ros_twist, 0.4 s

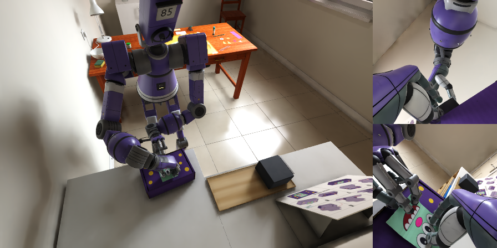R 520 -88 890, 7 -2 -100, -10 100 -2, 19, tips 15 29 124, 21 63 125, 4 64 125, -13 65 122. L 447 -99 903, 95 12 -29, -29 -4 -96, 12, tips 15 -29 125, 23 -54 127, 6 -58 124, -10 -41 60. Base. Camera 910 -121 1644, -64 20 -75, 31 95 -1

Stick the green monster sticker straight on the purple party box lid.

right_twist: {linear: {x: 0.000, y: 0.000, z: 0.000}, angular: {x: 0.00, y: 0.00, z: 0.00}}
right_gripper: {position: 0.022}
right_thumb: {thumb_x: 0.000, thumb_y: 0.000, thumb_z: 0.000}
right_index: {index_x: 0.001, index_y: 0.007, index_z: 0.000}
right_middle: {middle_x: 0.000, middle_y: 0.000, middle_z: 0.000}
right_ring: {ring_x: 0.000, ring_y: 0.000, ring_z: 0.000}
left_twist: {linear: {x: -0.019, y: -0.004, z: 0.009}, angular: {x: -0.02, y: 0.11, z: 0.00}}
left_gripper: {position: 0.026}
left_thumb: {thumb_x: 0.000, thumb_y: 0.006, thumb_z: 0.000}
left_index: {index_x: -0.001, index_y: -0.002, index_z: -0.002}
left_middle: {middle_x: 0.000, middle_y: 0.000, middle_z: 0.000}
left_ring: {ring_x: 0.000, ring_y: 0.001, ring_z: 0.006}
cmd_vel: {linear: {x: 0.000, y: 0.000}, angular: {z: 0.000}}
